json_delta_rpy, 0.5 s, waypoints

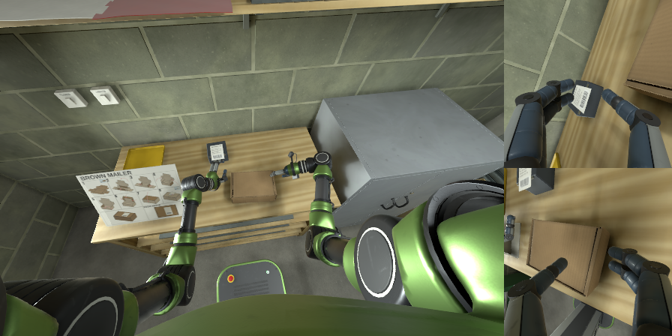R 551 -217 138, 33 46 -82, 22 -89 -41, 60, tips 0 -39 145, 12 38 146, -12 38 146. L 632 65 149, 85 -40 -33, -45 -25 -85, 40, tips 0 29 146, 12 -28 147, -12 -28 147. Base. Head -9 57. Camera 103 -11 925, 54 -8 -84, -15 -99 0

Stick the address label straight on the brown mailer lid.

{"right": {"position": {"x": 24.5, "y": 17.2, "z": 10.5}, "rotation": {"roll": 2.6, "pitch": 23.3, "yaw": -6.4}, "grip": 0.48, "thumb": {"thumb_x": 0.0, "thumb_y": 0.1, "thumb_z": 0.0}, "index": {"index_x": 0.0, "index_y": 0.8, "index_z": 0.5}, "middle": {"middle_x": 0.0, "middle_y": 0.4, "middle_z": 0.0}}, "left": {"position": {"x": 62.4, "y": 33.2, "z": -71.8}, "rotation": {"roll": 18.2, "pitch": -21.3, "yaw": -4.4}, "index": {"index_x": 0.0, "index_y": 0.5, "index_z": 0.3}, "middle": {"middle_x": 0.0, "middle_y": 0.5, "middle_z": 0.3}}, "base": {"forward": -0.1, "left": 0.0, "turn_left": 0.0}, "head": {"pan": 0.1, "tilt": 0.0}}
